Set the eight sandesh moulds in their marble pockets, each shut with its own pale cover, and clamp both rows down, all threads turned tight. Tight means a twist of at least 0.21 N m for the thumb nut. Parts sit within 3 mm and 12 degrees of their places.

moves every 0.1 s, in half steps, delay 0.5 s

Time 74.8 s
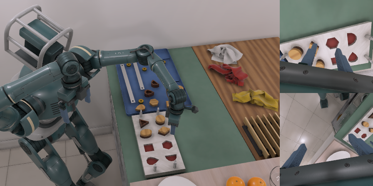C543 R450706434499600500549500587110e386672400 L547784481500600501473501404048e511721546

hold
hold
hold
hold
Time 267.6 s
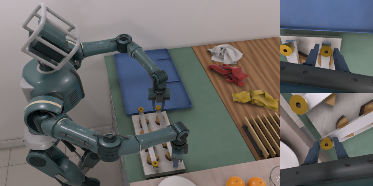C543 R545796445501600501503499600037e477729414 L529796529501600500600499509037e483730587

hold
hold
R500500500500530500500 L500500500500530498500
R500500500502576500500 L500500500500576498500
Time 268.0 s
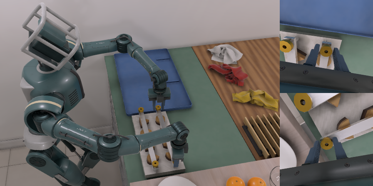C543 R545796445501600500502500600027e477729414 L529796529500600500599500510027e483730587

R500500500502604500500e500490502 L500500500500604498500
R500500500502612500500 L500500500500612498500
R500500500502612500500 L500500500500612498500
R500500500502612500500 L500500500500612498500
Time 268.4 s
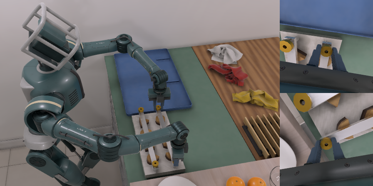C543 R545796445501600500511500599027e477729414 L529796529500600500600500502027e483731587

R500500500502612500500 L500500500500614500500
R500500500502614499500 L500500500500614500500
R500500500502614499500e498488500 L500500500500612500500e501496502
R502500500502612499500 L500500500500612500500
